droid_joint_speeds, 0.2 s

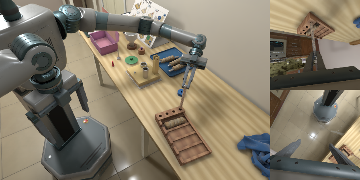R joints 111 39 -86 116 -68 98 -101, 496 -164 397, 0 0 -100, 0 100 0, 128. L joints 60 56 -57 64 135 -77 -85, 692 364 223, 17 -88 -44, 98 19 0, 13. Torso joints 737. Base. Camera 857 -304 872, -41 56 -72, 83 56 -3

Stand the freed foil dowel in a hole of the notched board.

[0.00, 0.00, 0.00, 0.00, 0.00, 0.00, 0.00, 0.00, -0.04, -0.01, 0.00, 0.04, -0.01, 0.05, 0.00, 0.92, 0.000, 0.000, 0.000, 0.00]
